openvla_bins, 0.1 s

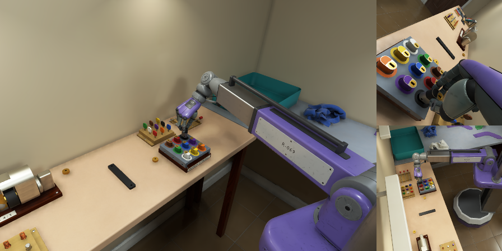R -16 11 1080, -20 75 63, -70 34 -63, 12, tips 15 34 122, 24 61 122, 7 60 122, -8 29 65, -17 31 57. Base. Camera 684, 8 -84 -54

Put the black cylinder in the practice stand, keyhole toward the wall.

128 130 130 128 128 128 0 128 128 128 128 128 128 128 128 128 128 128 128 128 128 128 128 128 128
